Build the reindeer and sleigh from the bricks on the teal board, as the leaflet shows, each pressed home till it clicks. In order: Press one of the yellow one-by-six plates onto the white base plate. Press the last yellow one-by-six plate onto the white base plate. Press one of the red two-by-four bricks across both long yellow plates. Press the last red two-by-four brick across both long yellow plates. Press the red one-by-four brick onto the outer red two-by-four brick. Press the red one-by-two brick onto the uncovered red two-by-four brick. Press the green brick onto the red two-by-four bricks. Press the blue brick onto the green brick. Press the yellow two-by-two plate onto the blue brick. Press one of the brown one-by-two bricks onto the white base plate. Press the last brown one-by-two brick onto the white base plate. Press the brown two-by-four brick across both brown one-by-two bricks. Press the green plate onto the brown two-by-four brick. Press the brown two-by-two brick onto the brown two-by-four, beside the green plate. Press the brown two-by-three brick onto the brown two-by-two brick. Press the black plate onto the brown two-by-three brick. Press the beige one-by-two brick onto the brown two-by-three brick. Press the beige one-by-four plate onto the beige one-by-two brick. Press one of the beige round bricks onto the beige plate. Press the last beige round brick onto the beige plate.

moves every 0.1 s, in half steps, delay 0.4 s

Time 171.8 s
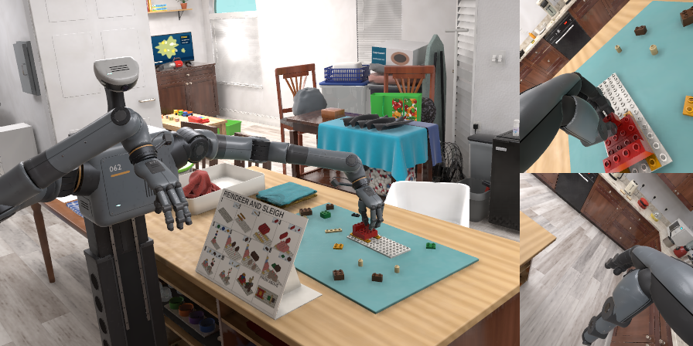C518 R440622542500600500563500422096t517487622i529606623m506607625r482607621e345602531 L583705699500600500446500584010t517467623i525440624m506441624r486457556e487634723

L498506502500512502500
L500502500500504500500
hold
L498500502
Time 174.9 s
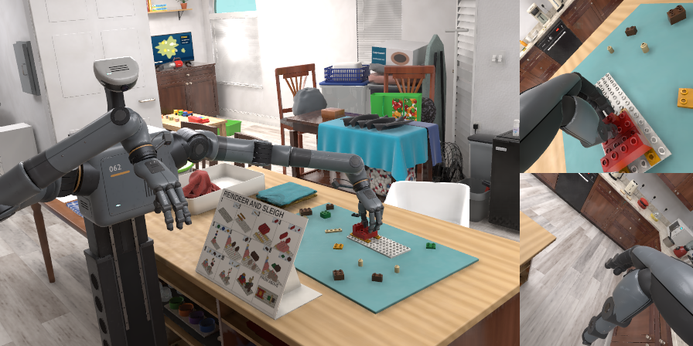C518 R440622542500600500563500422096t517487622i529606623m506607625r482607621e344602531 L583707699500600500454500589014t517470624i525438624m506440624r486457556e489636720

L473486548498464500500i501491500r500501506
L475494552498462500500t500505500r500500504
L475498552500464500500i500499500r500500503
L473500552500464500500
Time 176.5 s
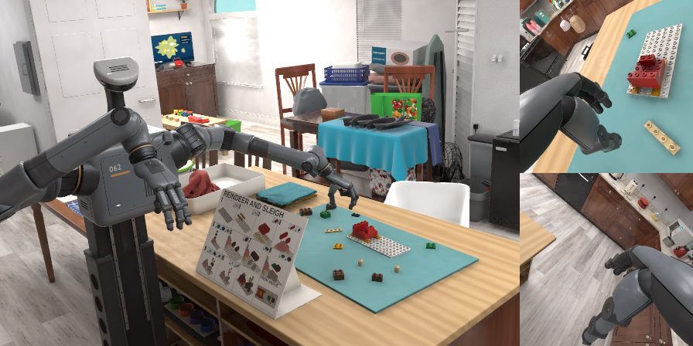C518 R440622542500600500563500422096t517487622i529606623m506607625r482607621e345602531 L563699737500600500401500510045t517484624i526423624m506422624r487460566e450632747

L473514550502464500500
L473518548500464500500
L475520546500464500500
L482522536502472500500
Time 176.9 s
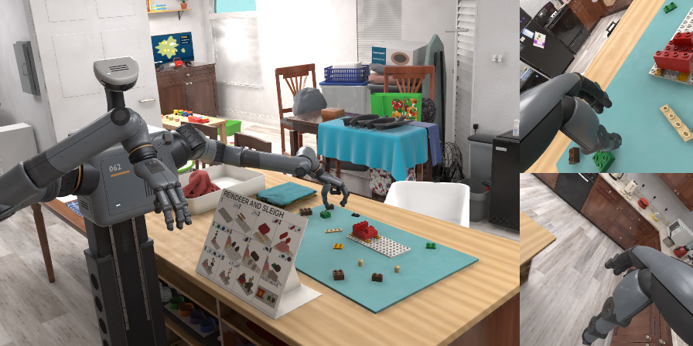C518 R440622542500600500563500422096t517487622i529606623m506607625r482607621e345602531 L557702749500600500402500481045t517484624i526423624m506422624r487460566e442642745

L488520521502482500500
L495512510500490500500
hold
hold
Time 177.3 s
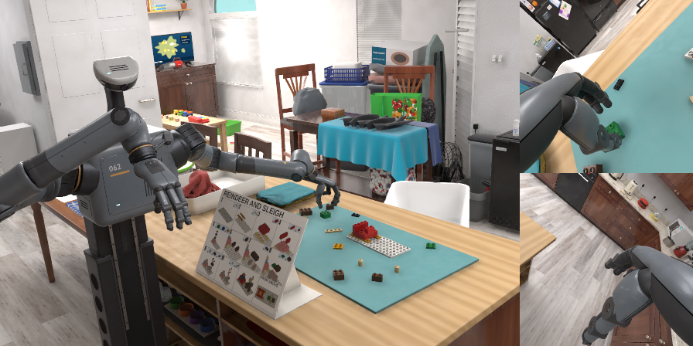C518 R440622542500600500563500422096t517487622i529606623m506607625r482607621e344602531 L552705758500600499409500458045t517484624i526423624m506422624r487460566e439646744

hold
L502516498502502500500
L504534496502504500500
L502536496500504500500
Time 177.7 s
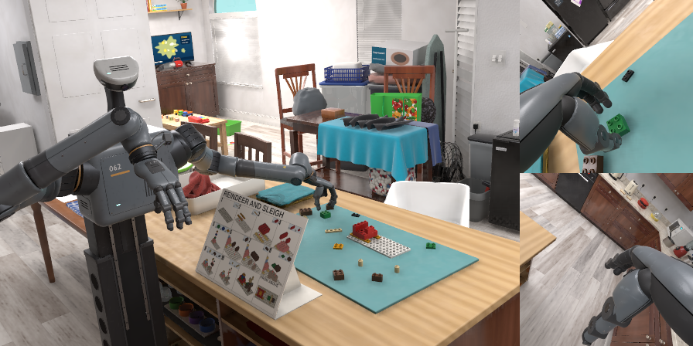C518 R440622542500600500563500422096t517487622i529606623m506607625r482607621e344602531 L551708761500600500414500450045t517484624i526423624m506422624r487460566e439648742

L500528500
L500518500
hold
hold
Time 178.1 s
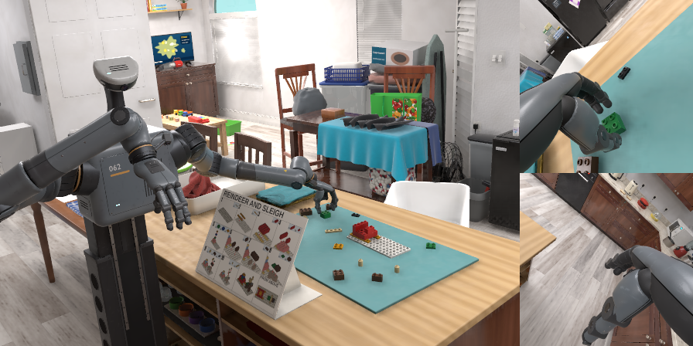C518 R440622542500600500563500422096t517487622i529606623m506607625r482607621e344602531 L551713760500600500412500452045t517484624i526423624m506422624r487460566e440650741

hold
Lt500494500i500504500m500505500
hold
Lt500495500i500504500m500505500
Lt500496500i500504500m500505500
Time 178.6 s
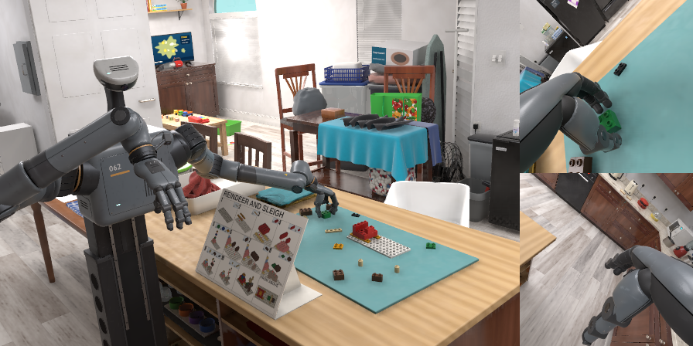C518 R440622542500600500563500422096t517487622i529606623m506607625r482607621e344602531 L551716760500600500412500452045t517484624i526423624m506422624r487460566e441651740

Lt500496500i500504500m500505500
Lt500496500i500504500m500505500
Lt500499500i500504500m500502500
L500496498i500499500m500501500
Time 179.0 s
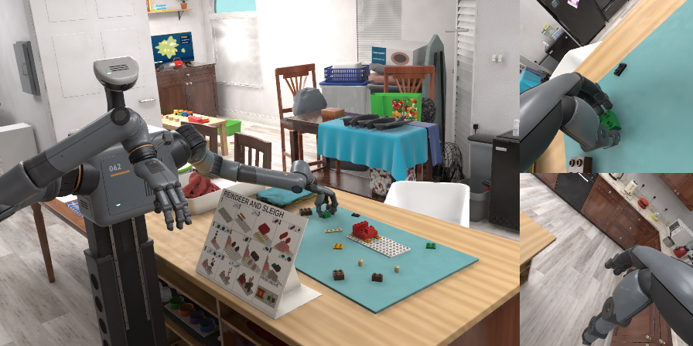C518 R440622542500600500563500422096t517487622i529606623m506607625r482607621e344602531 L551716760500600500412500452033t517478624i526428624m506429624r487460566e441651740

L502486496t501489497i500504499m500505498r500500499
L505474488t502477494i499509498m500510497r500500497
L517466468t503471490i499514496m500514494
L530462443498498502500t503473491r500500497e524494500
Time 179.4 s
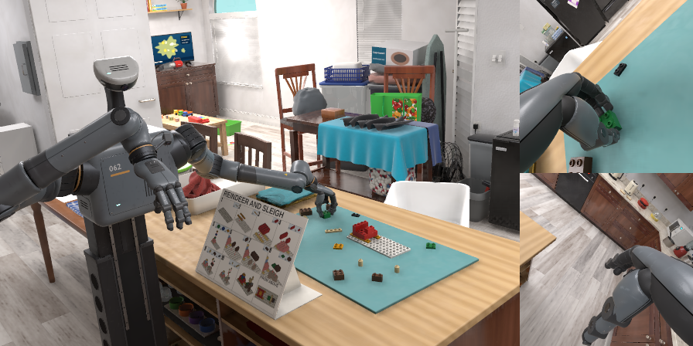C518 R440622542500600500563500422096t517487622i529606623m506607625r482607621e344602531 L551716760500600500412500452029t517477624i526431625m506431625r487460566e441651740

L540464423t503473491i499515496m500515494r500500497e537498496
L545466414500498500500i499514496r500500497e543504488
L549468408r500500497e552506483
L549472406500496500500e558506478
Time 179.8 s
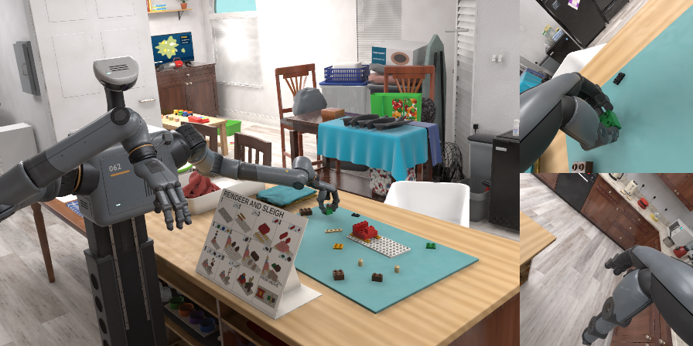C518 R439622543500600500563500422096t517487622i529606623m506607625r482607621e345602531 L555708753500600500413500451026t517474623i526431624m506432624r487460563e443650741

L549474406m500514495r500499497
L549476406500498500500
L549482406500498500500
L545488410500498500500r500499499
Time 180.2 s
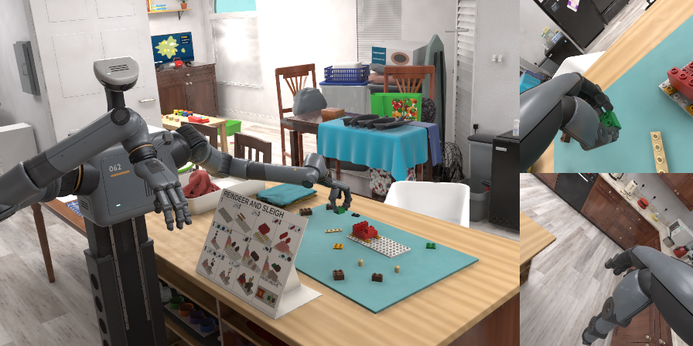C518 R440622542500600500563500422096t517487622i529606623m506607625r482607621e345602531 L564702736500600500413500450026t517474623i525432624m506432624r487460560e451651739

L540494423500498500500e554500463
L532502439e543500468
L520510462e526504476
L508516481
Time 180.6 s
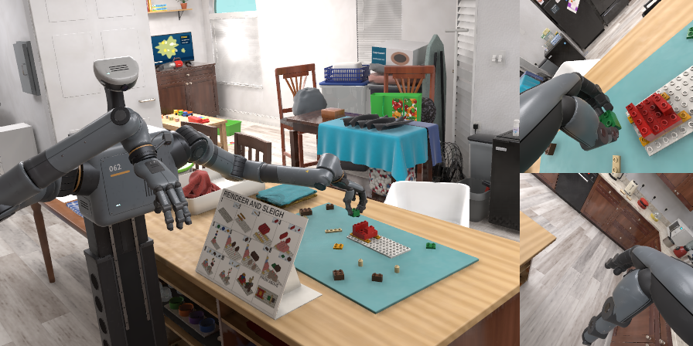C518 R440622542500600500563500422096t517487622i529606623m506607625r482607621e344602531 L576697713500600500415500448026t517474623i525432624m506432624r487459557e468653729

L503512494
hold
hold
L500500500500498500500
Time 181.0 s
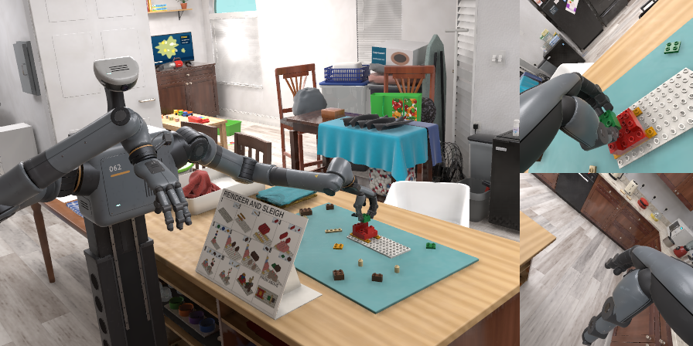C518 R440622542500600500563500422096t517487622i529606623m506607625r482607621e344602531 L581699704500600500415500447026t517474623i525432624m506432624r487458557e475653724

hold
hold
L498500498500504500500
L498502496500506500500
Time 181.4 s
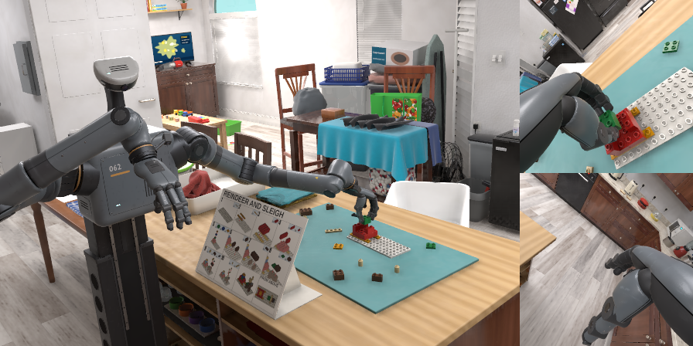C518 R440622542500600500563500422096t517487622i529606623m506607625r482607621e344602531 L581700704500600500415500447026t517474623i525432624m506432624r487458557e474654723

L498508498500504500500
L498512500
L500508500
hold
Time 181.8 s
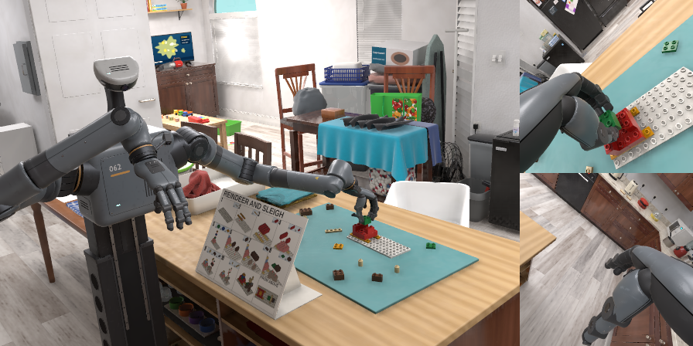C518 R440622542500600500563500422096t517487622i529606623m506607625r482607621e345602531 L581700703500600500415500448026t517474623i525432624m506432624r487458557e475654723

hold
hold
hold
L500502500
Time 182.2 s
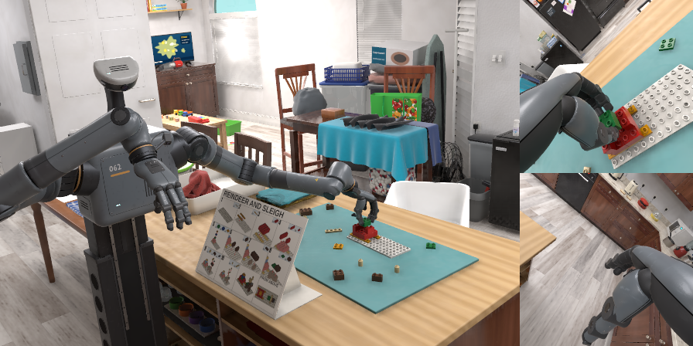C518 R440622542500600500563500422096t517487622i529606623m506607625r482607621e345602531 L581702703500600500414500449026t517474623i525432624m506432624r487458557e474654723

L500506500
L498508500
L498510502
L500510502
L500510500
L500510500
L500508500
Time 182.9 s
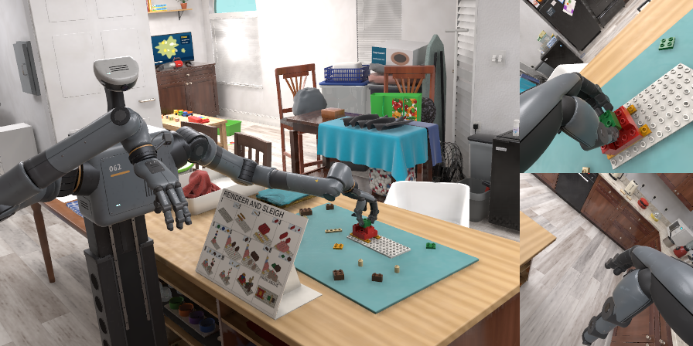C518 R440622542500600500563500422096t517487622i529606623m506607625r482607621e344602531 L581703703500600500414500449026t516474623i525432624m506432624r487458557e474655723

hold
hold
hold
hold
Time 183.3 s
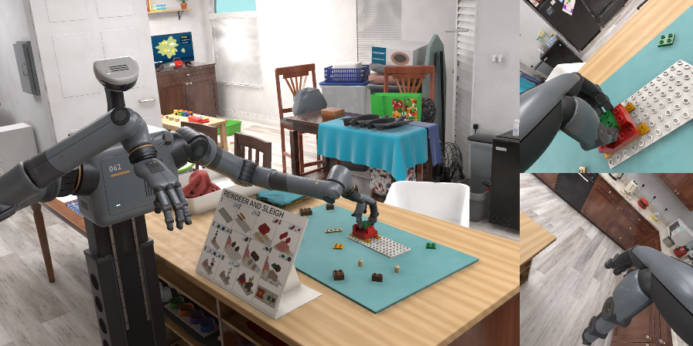C518 R440622542500600500563500422096t517487622i529606623m506607625r482607621e344602531 L581706703499600500414500449026t517474623i525432624m506432624r487458557e474655722

L500502500
L500504500
L500506500
L500510500
L500512500
L498518500
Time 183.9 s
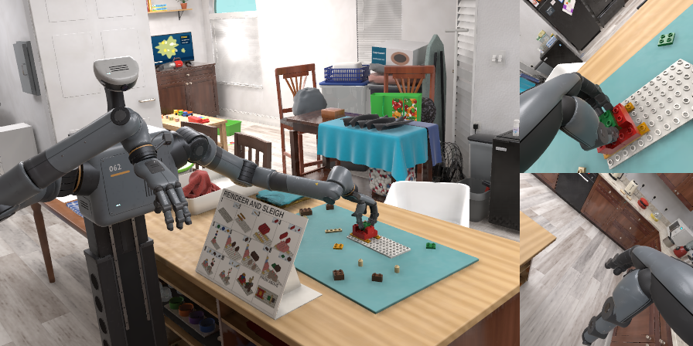C518 R440622542500600500563500422096t517487622i529606623m506607625r482607621e345602531 L581706703500600500414500449026t517474623i525432624m506432624r487458557e474656722

L500522500
L500526502
L498530502
L498532502
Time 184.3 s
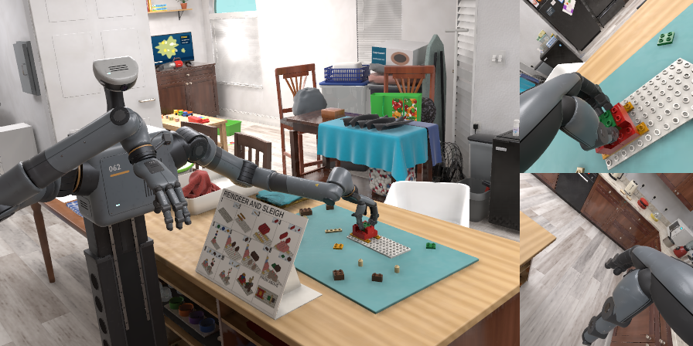C518 R439622542500600500563500422096t517487622i529606623m506607625r482607621e345602531 L581707703500600500414500449025t517474623i525432624m506432624r487458557e474656722

L500536502
L500536502
hold
L500526502
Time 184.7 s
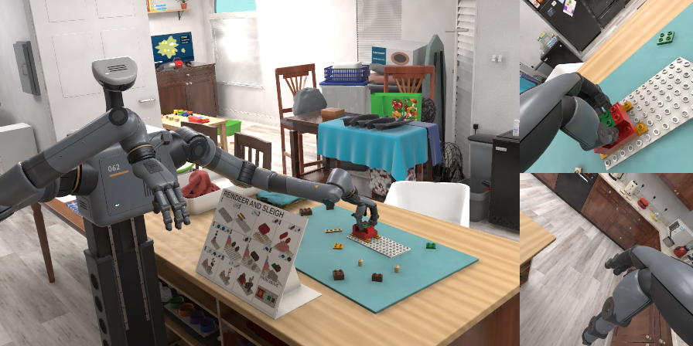C518 R439622542500600501563500422096t517487622i529606623m506607625r482607621e345602531 L581708703501600500414501449025t516474623i525432624m506432624r487458557e474657721

L500516502
L500508502
L498500500
L498498500
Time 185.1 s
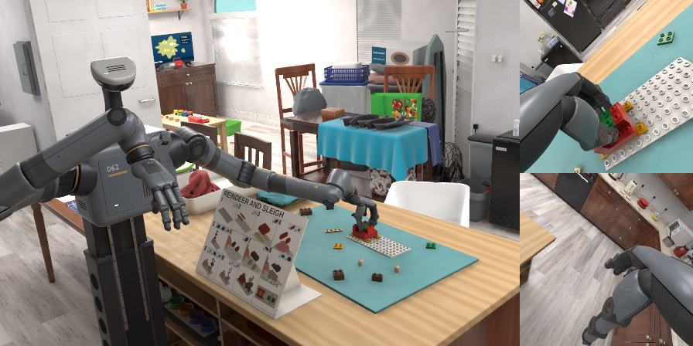C518 R438622542501600501563500422096t517487622i529606623m506607625r482607621e344602531 L581708703501600500414501449025t516474623i525432624m506432624r487458557e474657721

hold
hold
Lt502479494i499510498m500510497r500499500
Lt501493498i500503499m500504499r500499500
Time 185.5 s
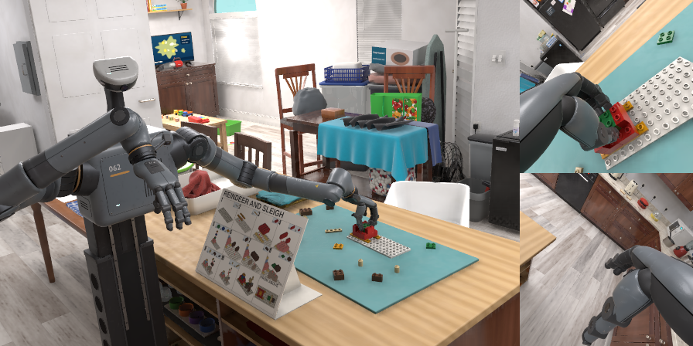C518 R439622542500600500563500422096t517487622i529606623m506607625r482607621e344602531 L581707703500600500414500449026t516474623i525432624m506432624r487458557e474657722

Lt500501500i500499500m500499500r500501500
Lt500501500i500499500r500501500
Lt500501500i500498500m500498500
Lt500502500i500498500m500498500
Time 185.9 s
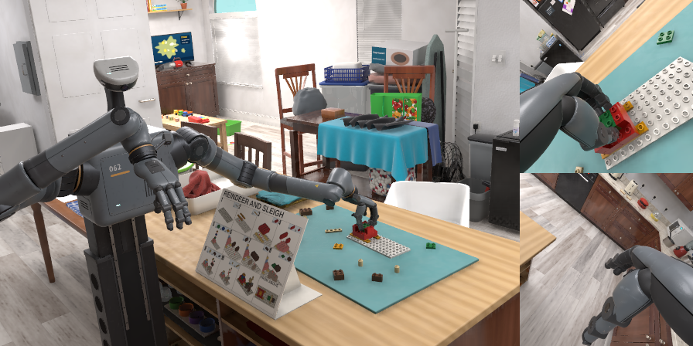C518 R440622542500600500563500422096t517487622i529606623m506607625r482607621e344602531 L581707703500600500414500449027t517475623i525431624m506432625r486457557e474656722

Lt500506500i501495500m500495500r500500502
Lt500505500r500501505
Li500498500r500501505
Lt500501500r500501506
Lm500499500r500501505
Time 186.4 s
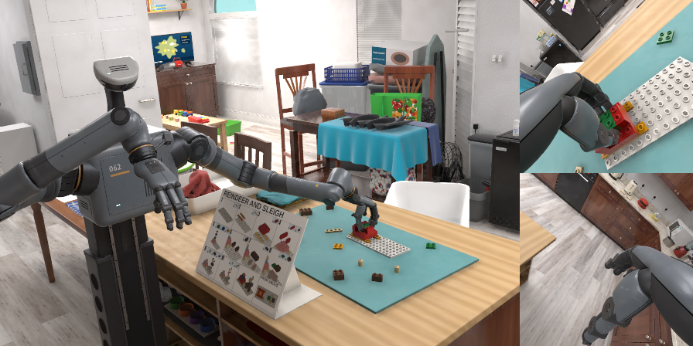C518 R440622542500600500563500422096t517487622i529606623m506607625r482607621e344602531 L581707703500600500414500449034t516479623i526428624m506428625r487458557e474656722

hold
L500496500i500499500r500500502
L500482500e503490508
L494466501500498500500e499486514
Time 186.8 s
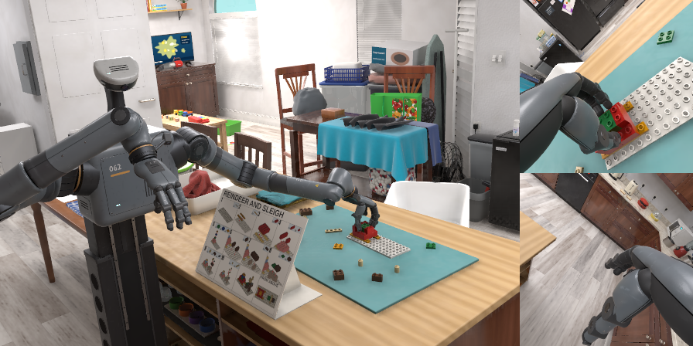C518 R440622542500600500563500422096t517487622i529606623m506607625r482607621e344602531 L581707703500600500414500449040t516482623i526425624m506425625r487460564e474656722

L467460505500488500500
L443464507500480500500
L455478506500484500500
L484492502500494500500
